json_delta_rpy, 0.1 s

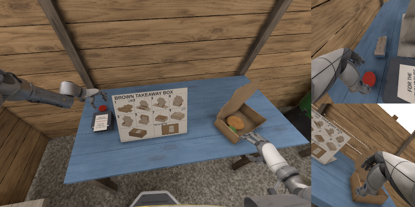R 344 -437 170, 56 8 -82, 82 12 57, 67, tips 12 9 134, 25 92 136, 6 93 136, -11 93 131. L 724 349 83, -5 -6 -100, -79 61 0, 75, tips 11 -5 134, 25 -97 136, 6 -97 135, -11 -97 131. Base. Camera 133 -5 762, 64 -3 -76, -5 -100 0

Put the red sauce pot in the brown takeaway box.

{"left": {"position": {"x": -0.1, "y": 0.3, "z": -4.0}}}
